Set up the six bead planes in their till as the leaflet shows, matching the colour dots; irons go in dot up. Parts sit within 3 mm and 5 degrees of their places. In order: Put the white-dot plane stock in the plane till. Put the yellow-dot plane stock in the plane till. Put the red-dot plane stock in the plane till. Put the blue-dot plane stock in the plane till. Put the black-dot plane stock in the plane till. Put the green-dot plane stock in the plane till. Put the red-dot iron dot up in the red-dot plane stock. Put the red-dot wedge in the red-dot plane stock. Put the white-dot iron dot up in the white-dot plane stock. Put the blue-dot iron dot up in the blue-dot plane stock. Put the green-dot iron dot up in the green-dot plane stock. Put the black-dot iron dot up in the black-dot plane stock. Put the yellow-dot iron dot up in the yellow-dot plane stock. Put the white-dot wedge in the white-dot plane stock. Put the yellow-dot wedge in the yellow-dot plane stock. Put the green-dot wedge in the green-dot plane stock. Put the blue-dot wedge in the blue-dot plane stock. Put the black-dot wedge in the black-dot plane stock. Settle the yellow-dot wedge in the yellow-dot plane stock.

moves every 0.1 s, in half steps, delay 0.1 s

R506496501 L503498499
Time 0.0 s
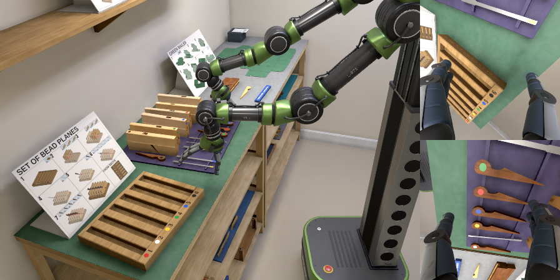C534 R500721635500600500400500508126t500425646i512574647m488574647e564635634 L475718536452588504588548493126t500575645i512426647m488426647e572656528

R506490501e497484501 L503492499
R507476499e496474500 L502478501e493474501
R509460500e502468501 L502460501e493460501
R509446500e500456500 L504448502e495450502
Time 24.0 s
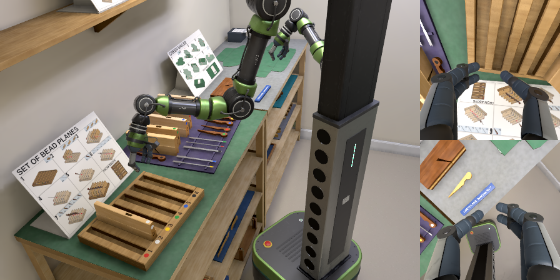C534 R578688721485594531589500545022t500480646i512519647m488519647e629669637 L422706532492599509456505410036t500527645i512474646m488474647e518665558

L529496627506496507500
L529498627506498507500
L528498626504498506500
L529498628504498506500
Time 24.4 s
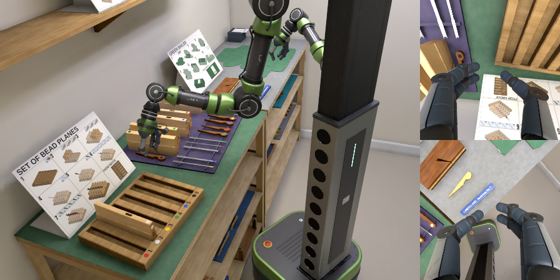C534 R578688721485594531589500545022t500480646i512519647m488519647e629669637 L427705555488599512457505410036t500527645i512474646m488474647e526667563

L527496628503498508500
L529496628503498508500
L529498627506496507500
L528498626506496507500
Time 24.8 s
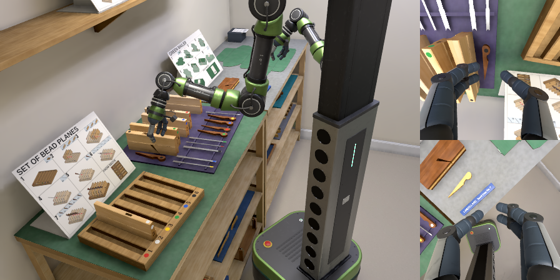C534 R578688721485594531589500545022t500480646i512519647m488519647e629669637 L432705579483598512459504409036t500527645i512474646m488474647e530668566

L528498626504498506500
L527496628504498506500
L527496628504498506500
L527496628506498507500
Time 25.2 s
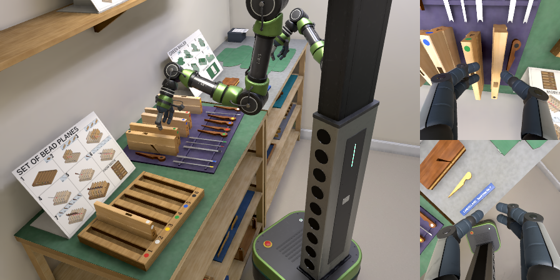C534 R578688721485594531589500545022t500480646i512519647m488519647e629669637 L436704601478597514460504408036t500527645i512474646m488474647e530668570

L529498627503498508500
L529498627503498508500
L528496626504496506500
L527496628506498507500
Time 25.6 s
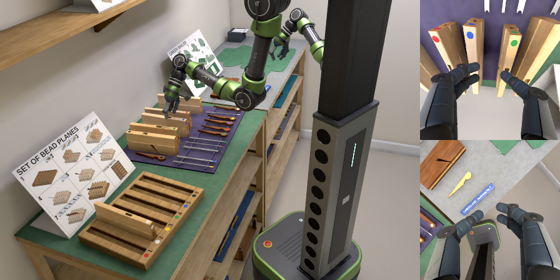C534 R578688721485594531589500545022t500480646i512519647m488519647e629669637 L441704624473595515462504408036t500527645i512474646m488474647e527667577

L527496628506498507500
L528496626504498506500
L528496626504498506500
L528496626504498506500
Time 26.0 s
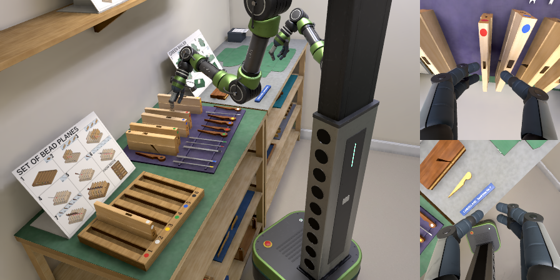C534 R578688721485594531589500545022t500480646i512519647m488519647e629669637 L445704647469594516463504407036t500527645i512474646m488474647e523663588

L529496628503498508500
L528496626503496508500
L528498626503498508500
L525504618504498506500
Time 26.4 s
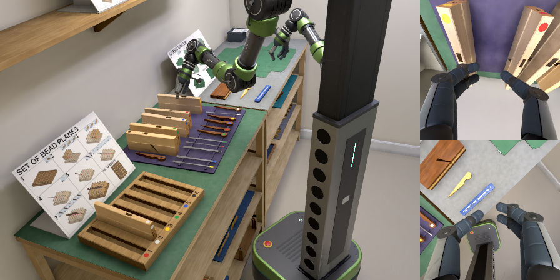C534 R578688722485594530589500545022t500480646i512519647m488519647e629669637 L450704670464592517465503406036t500527645i512474646m488474647e520657603

L521522592505498504500
L515538559
L508534526
hold
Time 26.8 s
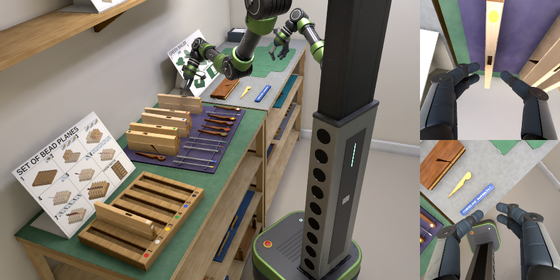C534 R578688722485594530589500545022t500480646i512519647m488519647e629669637 L453709684462591517466504406036t500527645i512474646m488474647e519651613

hold
hold
L501500498
hold
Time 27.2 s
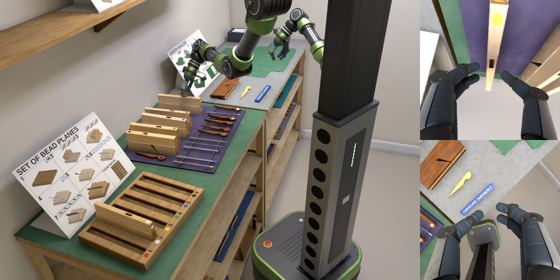C534 R578688721485594530589500545022t500480646i512519647m488519647e629669637 L453709684462591518466504406036t500527645i512474646m488474647e519651613

hold
hold
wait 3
L500498496
L498500495
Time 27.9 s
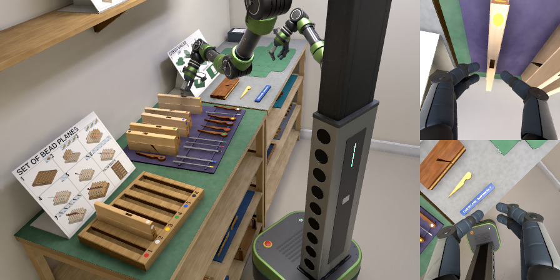C534 R578688721485594530589500545022t500480646i512519647m488519647e629669637 L453710684462591518466504406036t500527645i512474646m488474647e519651613

hold
hold
hold
L483510504
L466522509501502503500
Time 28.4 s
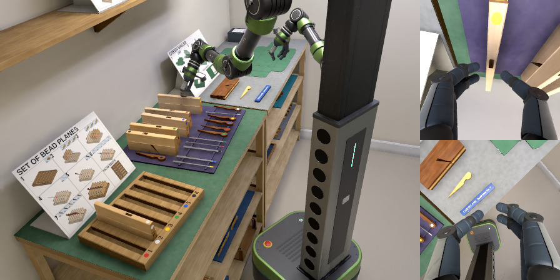C534 R578688722485594530589500545022t500480646i512519647m488519647e629669637 L453710684462591518466504406036t500527645i512474646m488474647e518650613

L458532510
L464534508
L476534505
L488530501
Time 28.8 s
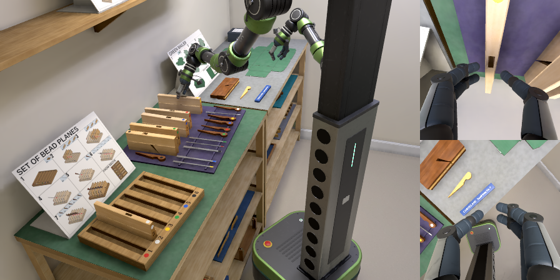C534 R578688722485594530589500545022t500480646i512519647m488519647e629669637 L446716686461590518465504406036t500527645i512474646m488474647e514645618

L498520499
hold
hold
hold
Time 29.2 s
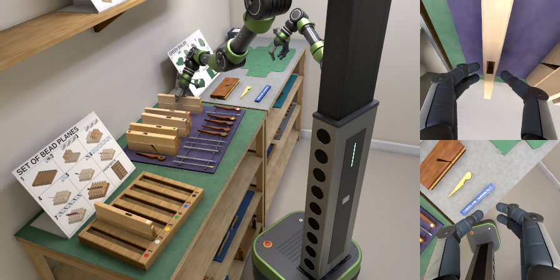C534 R578688721485594530589500545022t500480646i512519647m488519647e629669637 L445719686461590519465504406036t500527645i512474646m488474647e513644619

hold
Lt500496500i500505500m500505500
hold
Lm500505500
L502498496t500496500i500505500m500505500
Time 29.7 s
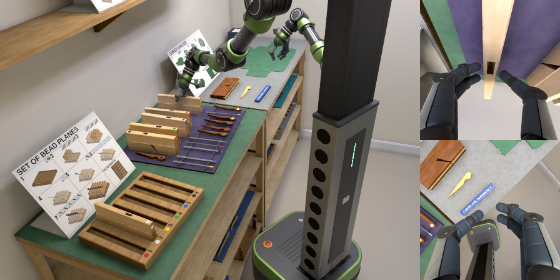C534 R578688722485594530589500545022t500480646i512519647m488519647e629669637 L445719686461590519465504406029t500524645i512478646m488478647e513644619

Li500504500m500505500
Lt500496500i500504500m500505500
Lt500496500i500505500m500505500
Lm500505500
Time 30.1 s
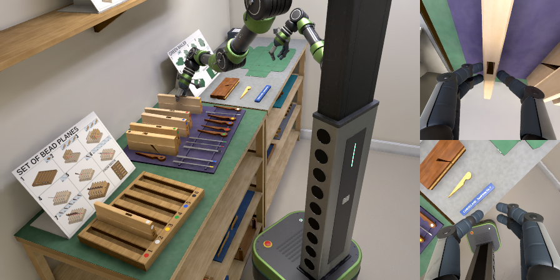C534 R578688722485594530589500545022t500480646i512519647m488519647e629669637 L445719686461590519465504406020t500520645i512482646m488483647e513644619

Lt500496501i500505500m500499500
Lt500497499i500503499m500503499
Lt500489495i500509496m500510496
Lt500482491i500515493m500517493
L502480496t500480491i500516493m500518493
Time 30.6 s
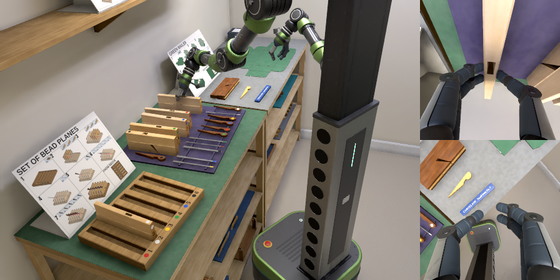C534 R578688722485594530589500545022t500480646i512519647m488519647e629669637 L445719686461590519465504406016t500517645i512484647m488484647e513644619

L502446496i500516493
L501408498t500481491
L501380498m500517493
L503376484500502500500
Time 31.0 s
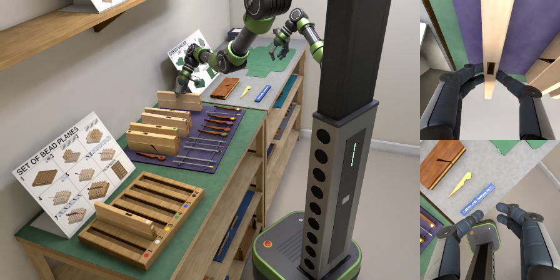C534 R578688722485594530589500545022t500480646i512519647m488519647e629669637 L445710686461590519465504406014t500516644i512485646m488485646e514647616

L505388459500504500500
L508416423498506499500
L510450393498508499500
L513476372499508497500
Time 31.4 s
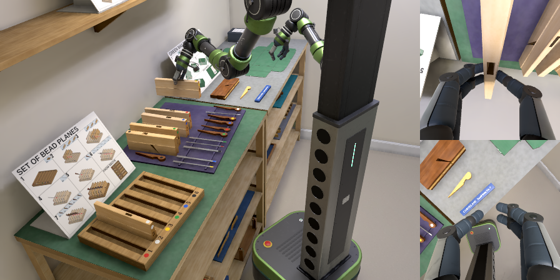C534 R578688722485594530589500545022t500480646i512519647m488519647e629669637 L446693680462590520463505407014t500516644i512485646m488485646e516651611

L514490364501506498500
R502498496 L514492364500504500500
L515494367
L515494367498498499500
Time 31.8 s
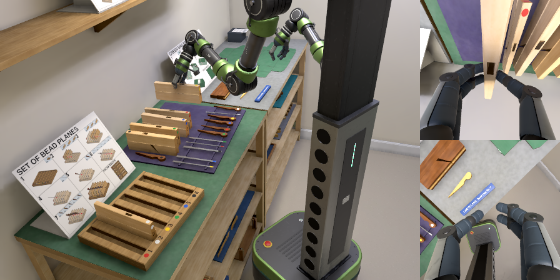C534 R578688721485594530589500545022t500480646i512519647m488519647e629669637 L448690655464591522459505409014t500516644i512485646m488485646e525663589

L517494368
L515494367499494497500
L515494367498492499500
L513494366498490499500
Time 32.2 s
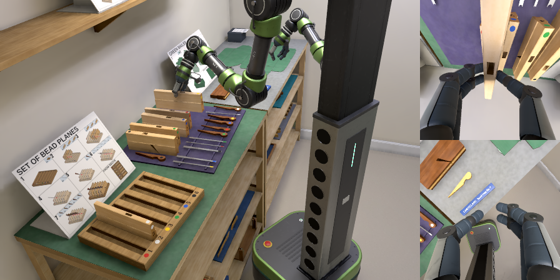C534 R578688721485594530589500545022t500480646i512519647m488519647e629669637 L450689631465591521460506408014t500516644i512485646m488485646e533668574

L513494366498490499500
L511496365499488497500
L506498367499488497500
L502498367500488500500
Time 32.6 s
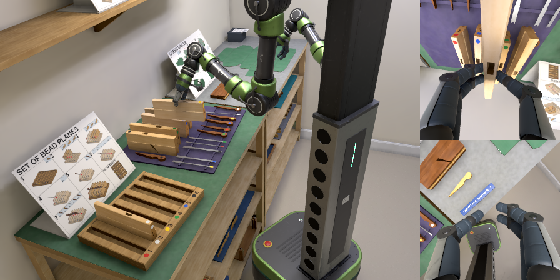C534 R578688721485594530589500545022t500480646i512519647m488519647e629669637 L452688610464592519466506406014t500516644i512485646m488485646e540669566

L495498367500488500500
L491500367498488499500
L486500367498490499500
L480502367498492499500
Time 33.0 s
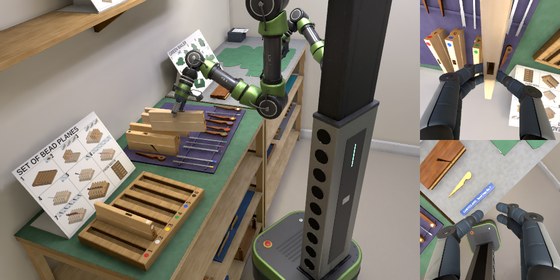C534 R578688721485594530589500545022t500480646i512519647m488519647e629669637 L451689587464592517472507404014t500516644i512485646m488485646e549669561

L475502369498494499500
L470504371498494499500
L465504371498496499500
L461504371499498497500
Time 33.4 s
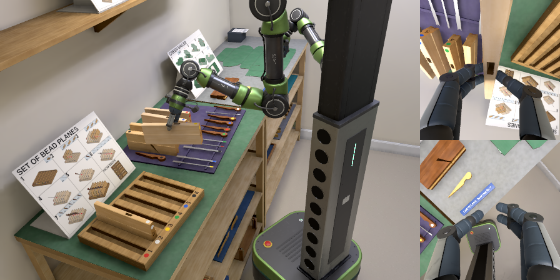C534 R578688721485594530589500545022t500480646i512519647m488519647e629669637 L447690564465592515476507403014t500516644i512485646m488485646e550669562

L456506371499502497500
L453506372498504499500
L453506374498506499500
L453506374498510499500
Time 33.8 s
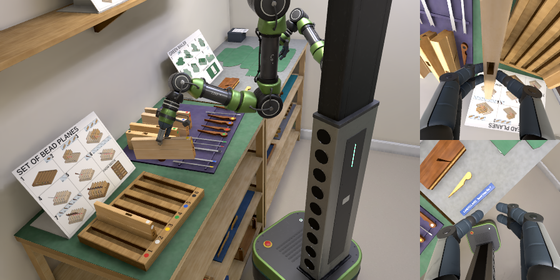C534 R578688721485594530589500545022t500480646i512519647m488519647e629669637 L439691541466593515476507403014t500516644i512485646m488485646e542669563

L453506374498512499500
L453506372498516499500
L453504372498518499500
L455504373498520499500
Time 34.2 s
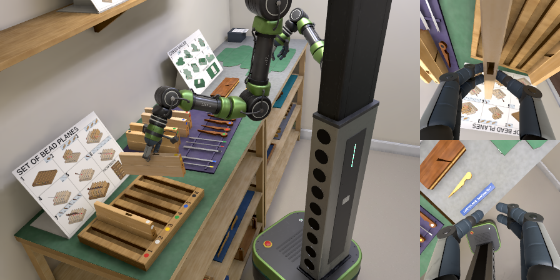C534 R578688721485594530589500545022t500480646i512519647m488519647e629669637 L430693516469593518467507406014t500516644i512485646m488485646e526667555

L454506375498522499500
L459516386500522500500
L464532403500520500500
L474550430500514500500
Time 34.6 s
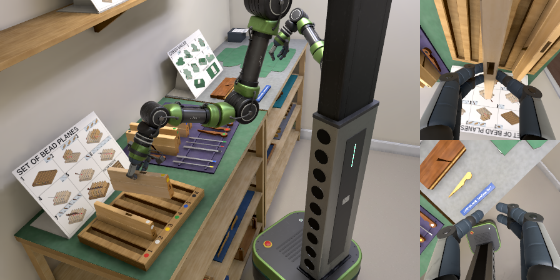C534 R578688721485594530589500545022t500480646i512519647m488519647e629669637 L422695497472594521457508410014t500516644i512485646m488485646e516663546

L486564457
L494556480
L498534495
L500508500497500501500
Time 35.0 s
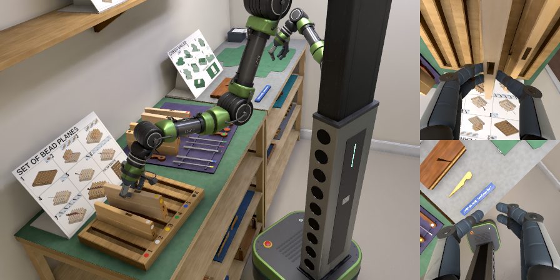C534 R578688721485594531589500545022t500480646i512519647m488519647e629669637 L419707487474594523451508413014t500516644i512485646m488485646e512660540

hold
hold
Lt500482492i500517493m500518492
hold
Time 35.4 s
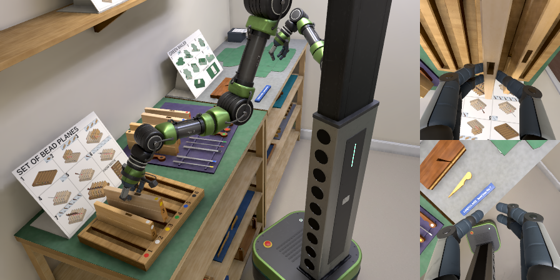C534 R578688721485594531589500545022t500480646i512519647m488519647e629669637 L418708487474594522451507413014t500516644i512485646m488485646e512661540

hold
hold
hold
L505496502
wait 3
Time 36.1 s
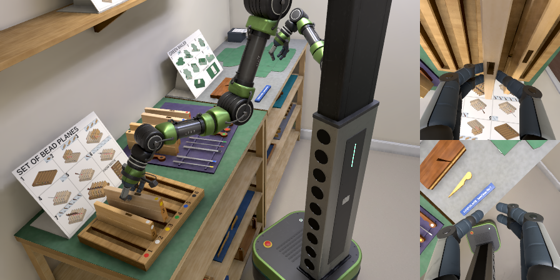C534 R578688721485594531589500545022t500480646i512519647m488519647e629669637 L419708487474594522451507413014t500516644i512485646m488485646e512661540

L504500502499502502500
L501508503498504504500
L500512504
L498514504
L497516503
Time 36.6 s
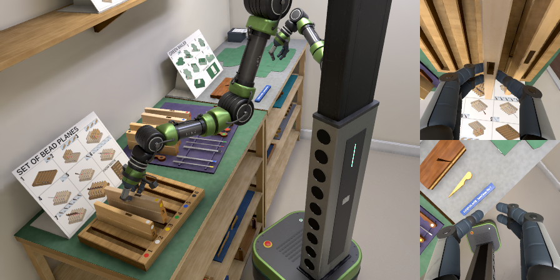C534 R578688721485594531589500545022t500480646i512519647m488519647e629669637 L418710488473594522450506414014t500516644i512485646m488485646e512661541

L497518503
L496516505
L493508506
L496504505501500503500
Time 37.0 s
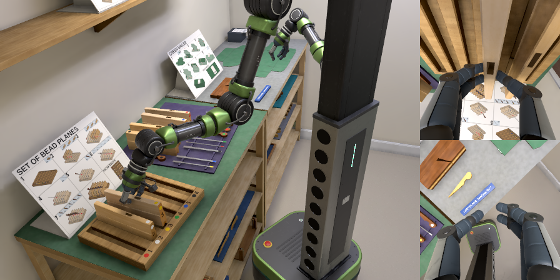C534 R578688721485594531589500545022t500480646i512519647m488519647e629669637 L417713489473594522450506414014t500516644i512485646m488485646e512661541

L499504502503500503500
L507510499504500506500
L510514498507500510500
L513516495506500511500
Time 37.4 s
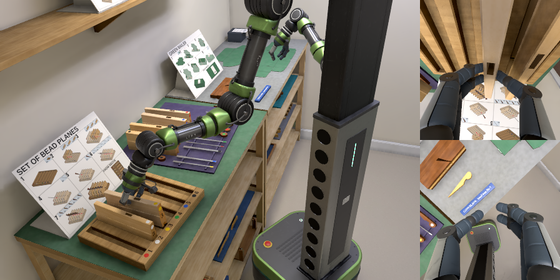C534 R578688721485594531589500545022t500480646i512519647m488519647e629669637 L417715488471593524449506414014t500516644i512485646m488485646e513661541

L516514494506500511500
hold
hold
hold
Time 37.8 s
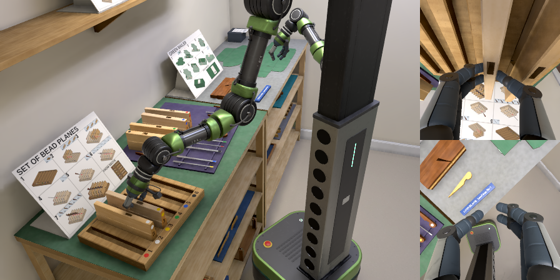C534 R578688721485594531589500545022t500480646i512519647m488519647e629669637 L418717488466590526449506414014t500516644i512485646m488485646e515662541

L504500500t500486495i500513495m500514494
Lt500495499i500504499m500505499
L504502500t500501500i500499500m500499500
Lt500502500i500498500m500498500
Lt500503500i500497500m500497500
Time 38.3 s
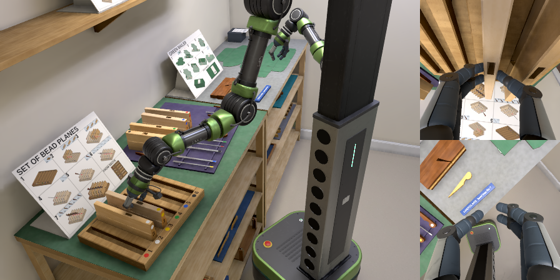C534 R578688721485594531589500545022t500480646i512519647m488519647e629669637 L419717488465590526449505414017t500518645i512484646m488484647e515662541

Lt500503500i500496500m500496500
Lt500506500i500494500m500493500
Lt500506500i500495500
Lt500503500i500496500
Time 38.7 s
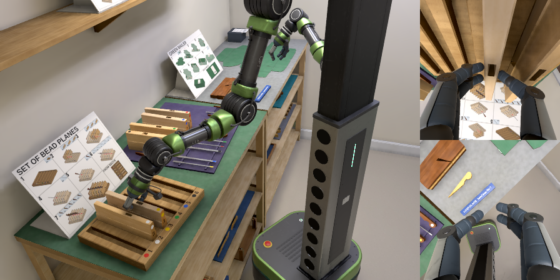C534 R578688721485594531589500545022t500480646i512519647m488519647e629669637 L419718488466590526449506414027t500523645i512479646m488479647e515662541

Lt500500501
hold
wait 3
L504492502
L503462503
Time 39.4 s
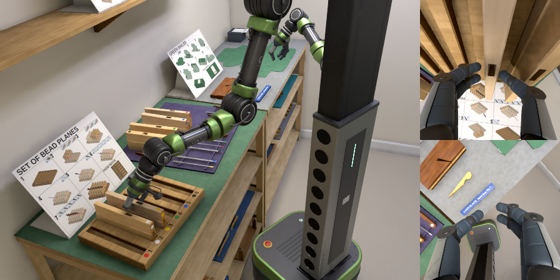C534 R578688721485594531589500545022t500480646i512519647m488519647e629669637 L419718488466590526449506414031t500525646i512476646m488476647e515662541

L505434513t500501500i500499500m500499500
L510430548
L516448588500498500500
L519472620500496500500
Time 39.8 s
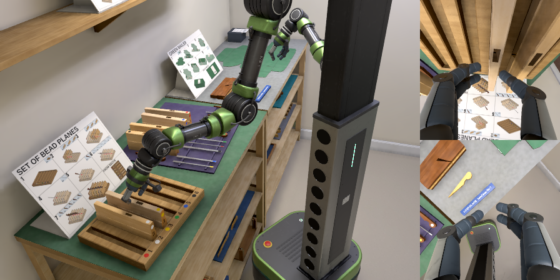C534 R578688721485594531589500545022t500480646i512519647m488519647e629669637 L419709490465590526449505414032t500525646i512476646m488476647e516663543

L520486633
L521494636502496501500
L522496634502496501500
L520496633502496501500
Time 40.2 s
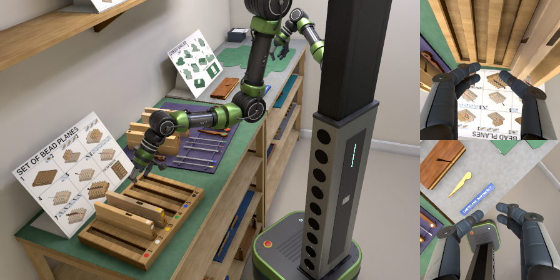C534 R578688721485594530589500545022t500480646i512519647m488519647e629669637 L423706516465590525452505413033t500525646i512476646m488476647e529668556

L520496633500496500500
L520496633500496500500
L522496634
L522496634503496499500
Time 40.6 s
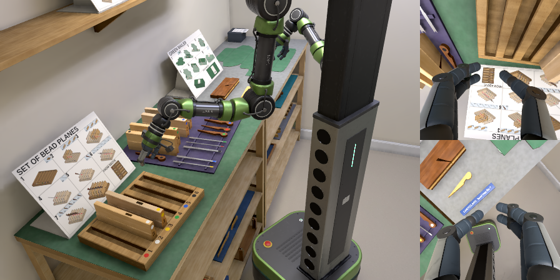C534 R578688721485594531589500545022t500480646i512519647m488519647e629669637 L426705540464590523454504411033t500525646i512476646m488476647e538669562

L522496634503496499500
L520496633503496499500
L520496633500496500500
L519496635
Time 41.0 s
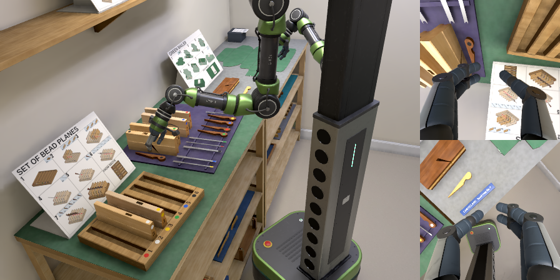C534 R578688721485594531589500545022t500480646i512519647m488519647e629669637 L429705561464590523457505410033t500525646i512476646m488476647e542669563

L519496635500496500500
L520496633
L520496633503496499500
L520496633503496499500
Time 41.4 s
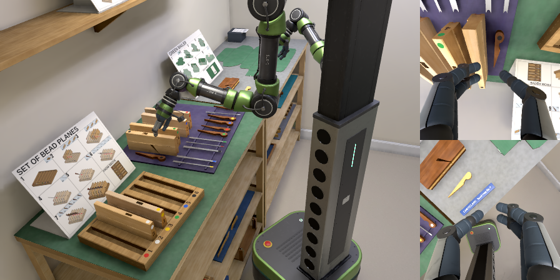C534 R578688721485594531589500545022t500480646i512519647m488519647e629669637 L433704588463590521459504409033t500525646i512476646m488476647e540669564

L520496633
L520496633500496500500
L520496633
L519496635501496498500
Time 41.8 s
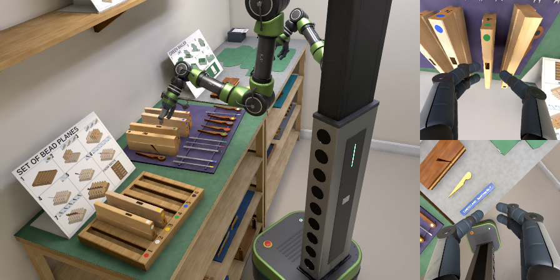C534 R578688721485594531589500545022t500480646i512519647m488519647e629669637 L436704612462590520462504408033t500525646i512476646m488476647e533668571

L520496633503496499500
L520496633503496499500
L520500624
L516520599501498498500
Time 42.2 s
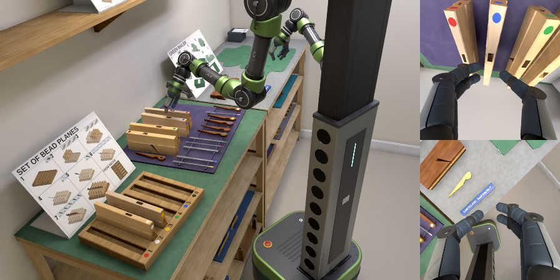C534 R578688721485594530589500545022t500480646i512519647m488519647e629669637 L439703636462590519464504407033t500525646i512476646m488476647e526665582

L512538567
L508536532
hold
hold
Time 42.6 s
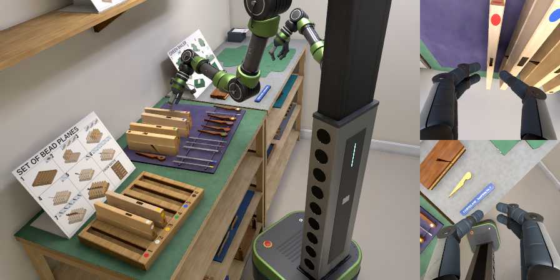C534 R578688722485594530589500545022t500480646i512519647m488519647e629669637 L441709648462591518465504406033t500525646i512476646m488476647e523664587

hold
hold
hold
hold
hold
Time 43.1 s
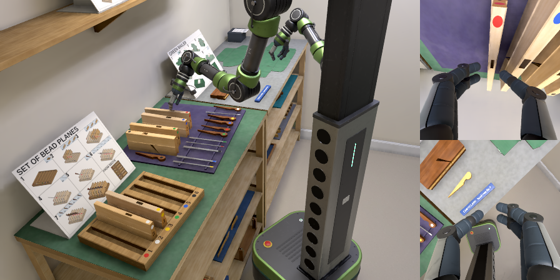C534 R578688721485594530589500545022t500480646i512519647m488519647e629669637 L441709648462591519465505406033t500525646i512476646m488476647e523664587

L499500497
hold
L499500497
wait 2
L481512503
